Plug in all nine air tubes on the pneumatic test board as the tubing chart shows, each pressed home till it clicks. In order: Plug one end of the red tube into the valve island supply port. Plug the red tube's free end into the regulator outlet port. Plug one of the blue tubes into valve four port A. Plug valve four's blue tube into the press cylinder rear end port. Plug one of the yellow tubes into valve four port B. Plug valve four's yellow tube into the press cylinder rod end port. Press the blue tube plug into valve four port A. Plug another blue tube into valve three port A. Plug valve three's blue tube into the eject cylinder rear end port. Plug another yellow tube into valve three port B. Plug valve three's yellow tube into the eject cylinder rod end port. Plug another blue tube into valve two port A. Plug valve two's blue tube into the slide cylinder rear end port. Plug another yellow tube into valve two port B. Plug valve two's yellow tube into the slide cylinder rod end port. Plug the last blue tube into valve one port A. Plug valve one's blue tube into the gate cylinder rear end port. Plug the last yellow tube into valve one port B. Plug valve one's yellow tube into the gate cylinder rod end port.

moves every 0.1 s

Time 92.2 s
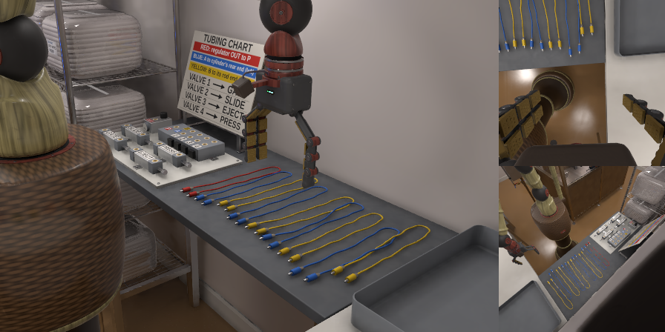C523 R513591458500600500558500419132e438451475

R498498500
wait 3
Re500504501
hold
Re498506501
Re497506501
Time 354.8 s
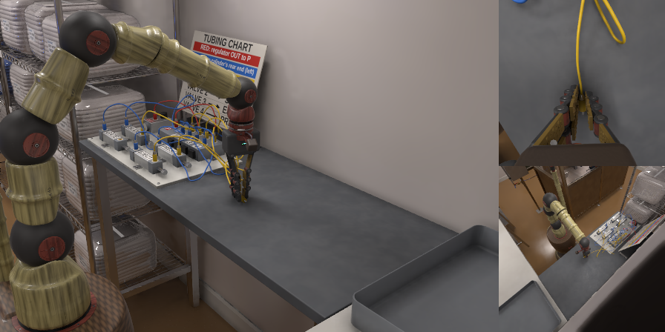C523 R494653567500600500592500538012e417542509

R496464502504504501500
R495453503505505502500
R494443505505506502500
R491441507506507503500
R485443512507509503500
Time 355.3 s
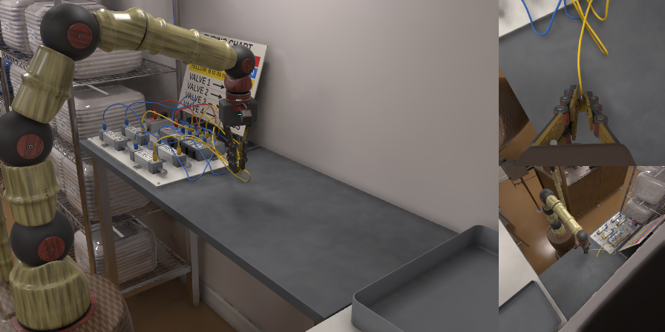C523 R491630570498600508595499530012e411538504

R479447517508510503500
R471456525509510502500
R464466532510510502500
R459476537510511502500
R457483539510511502500
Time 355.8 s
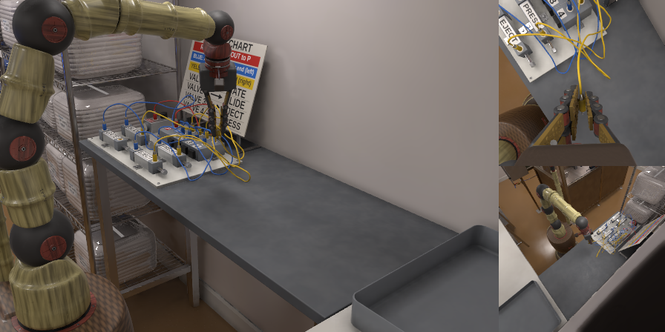C523 R476610584498597523599499512012e400535498

R455488539510510502500
R455489539510510501500
R455489539510510501500
R455489539510510500500
R455489539510510500500
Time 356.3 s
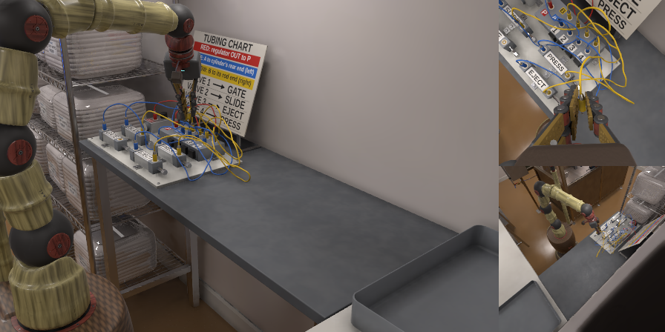C523 R454605604503592538600499494012e392534493

R455489539510510500500
R455489538510510500500
R455489539510510499500
R455490539510510498500
R454490539510510498500
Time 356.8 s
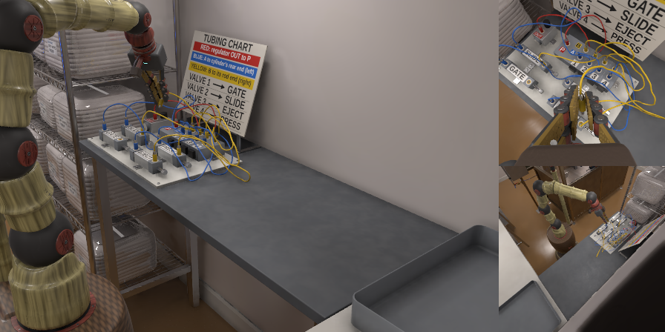C523 R434601622512586549597499478012e390534491

R454490539510510498500
R455490539510509498500
R455490539509509497500
R455492538509509497500
R454498538510510496500
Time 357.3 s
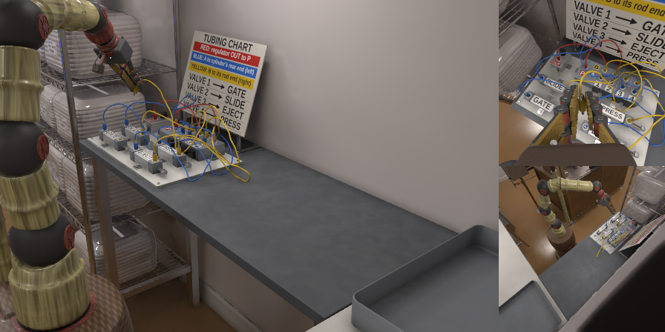C523 R410596644527576559591499459012e389535499

R457508536511511495500
R464525529510512495500
R474541521510511495500
R485553510508510495500
R494557502507508495500
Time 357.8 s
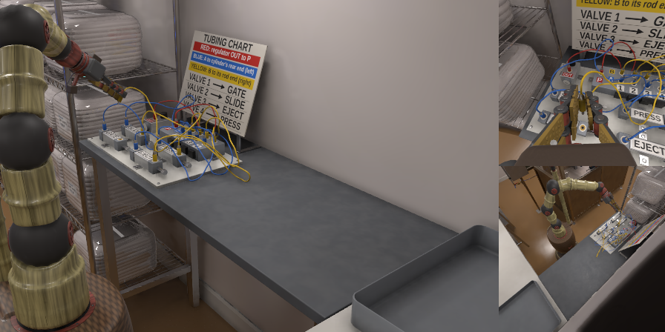C523 R394610658545564563581500442012e383541515

R499556498506507496500
R500552497505506496500
R499539497504505497500
R499527498502503498500
R500512498501502499500
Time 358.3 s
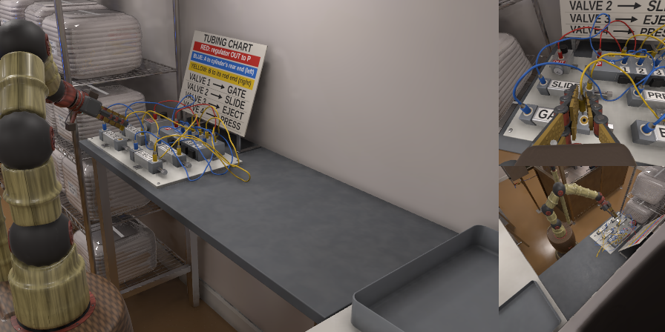C523 R394633658555556562575500434012e379548524

hold
hold
hold
hold
R501503499
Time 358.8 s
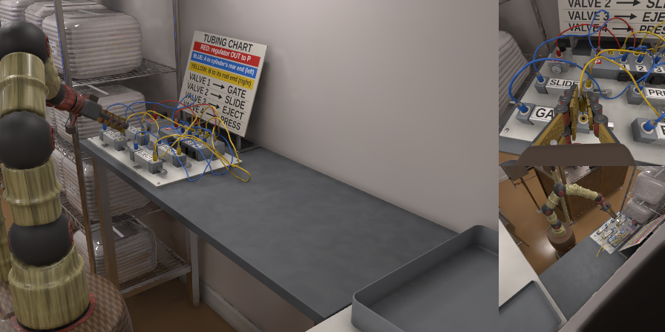C523 R394635658556555562574500433012e379549525

R501507499
R500508497
R498505496
R496502495
R496504494
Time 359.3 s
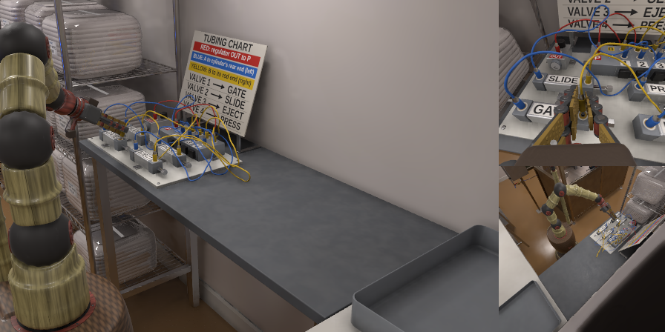C523 R393638657556555562574500433012e379550525

R496503494
R495502493
R494501491
R493501490
R494502491
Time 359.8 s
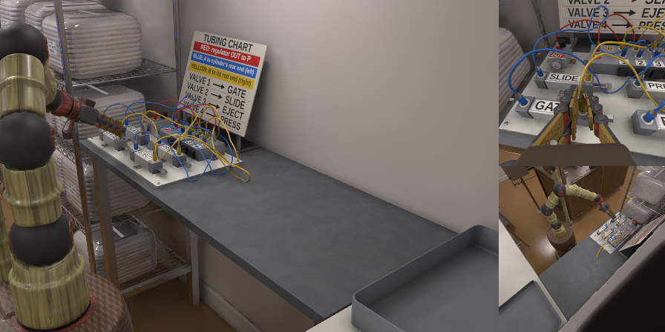C523 R392637656556554563574500433012e378550524

R496502493
R498505496
R499509497
R500511498
R500512497
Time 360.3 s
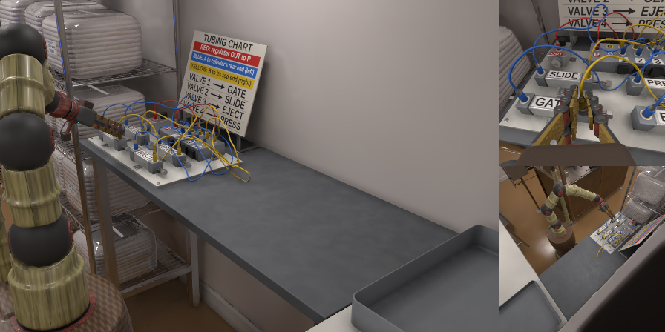C523 R391639654556554563574500433012e378550524

R500512497
R499509497
hold
hold
hold
R500503498
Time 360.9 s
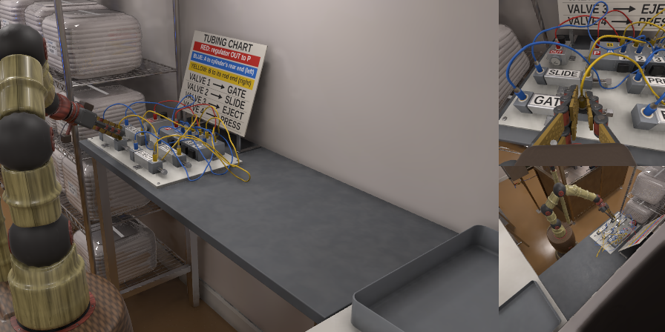C523 R391640654556554563574500433012e378550524

R500499499498500501512
hold
hold
hold
hold
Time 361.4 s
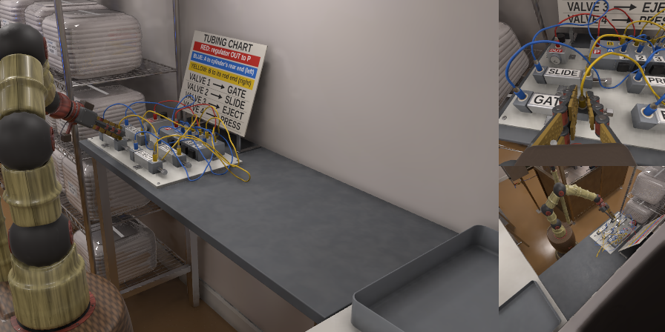C523 R391640654556555562574499433017e378550524

hold
hold
hold
R499497498
R497493495
R493487492
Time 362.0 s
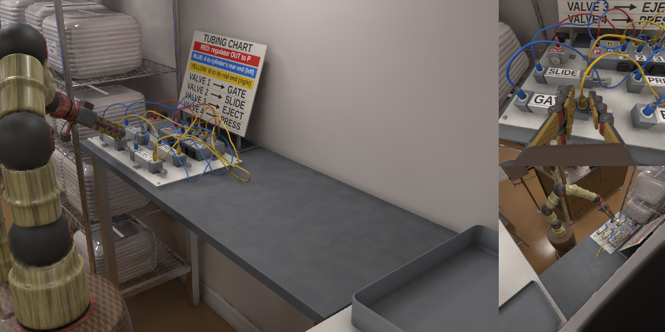C523 R390639654556556562574499433024e378550524

R489478486
R485471482499500501500
R481464478497500503500
R479460477495500504500
R477459475495500505500
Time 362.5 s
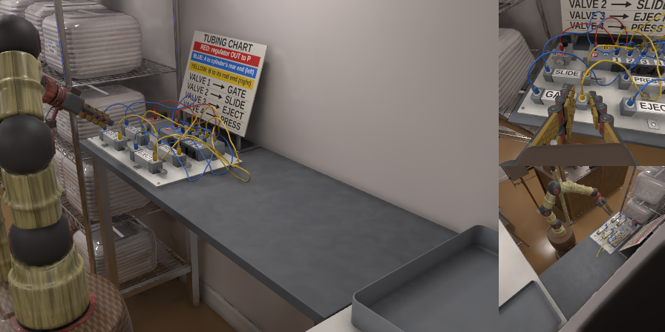C523 R383625645554559560575500434024e379544513

R478459475494500505500
R480462477494500505500
R482465480495501504500
R486474485496501503500
R490482489
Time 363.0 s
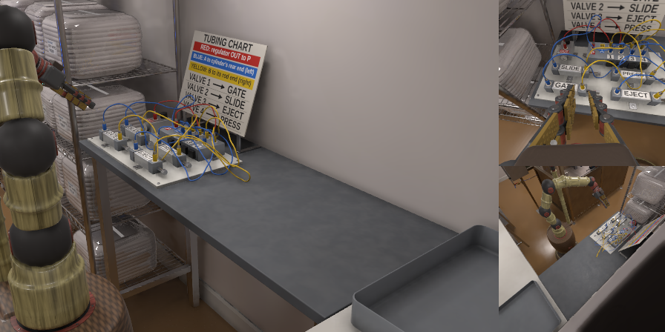C523 R374609635549567555575500433024e381539504

R495490494499500501500
hold
hold
hold
hold
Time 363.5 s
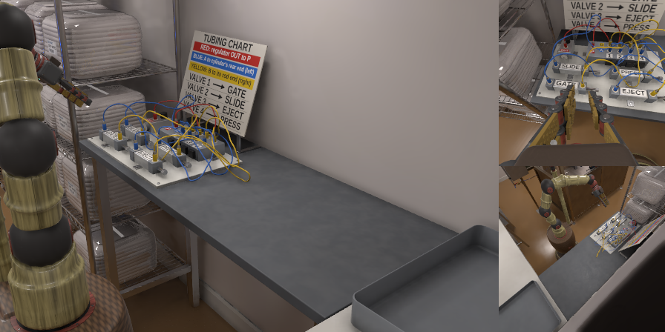C523 R372607634549569554575500433024e381538503

hold
hold
hold
hold
hold
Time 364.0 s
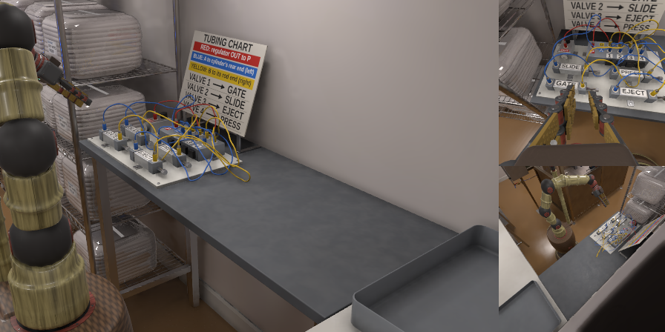C523 R372606634549569554575500433024e381538503

done
